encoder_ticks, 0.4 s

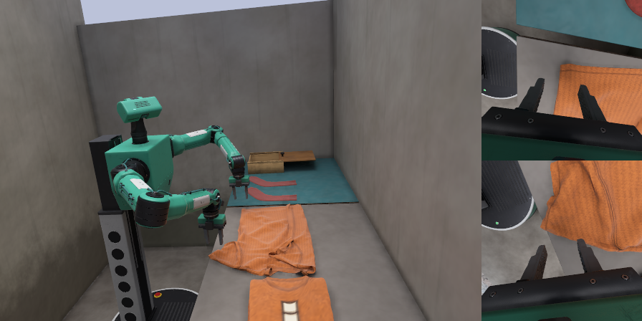R joints 93 58 -112 132 78 -74 -7, 415 -238 92, 1 1 -100, 99 -14 1, 50. L joints 91 57 -108 121 -99 75 -25, 481 264 88, 1 1 -100, 100 0 1, 56. Torso joints 636. Base. Camera 722 -1559 840, -12 95 -28, 99 10 -8
3111,2704,779,3546,2938,1201,1969,50,3084,2700,824,3423,918,2905,1759,56,636,0,0,2048

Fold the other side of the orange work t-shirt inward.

3121,2695,752,3542,2929,1218,1780,50,3074,2697,820,3418,907,2897,1761,56,636,0,0,2048
